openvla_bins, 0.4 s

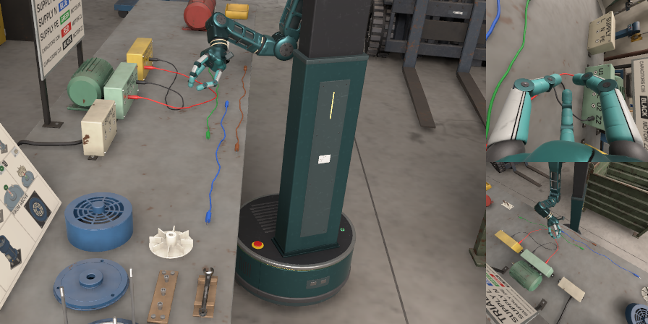R -162 -265 1922, -55 77 -33, -81 -59 0, 22, tips 0 -20 152, 17 10 153, -17 10 152. Base. Camera 815, 5 -87 -49

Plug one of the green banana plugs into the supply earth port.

159 157 86 127 85 101 39 128 128 128 128 128 128 128 128 128 128 128 128
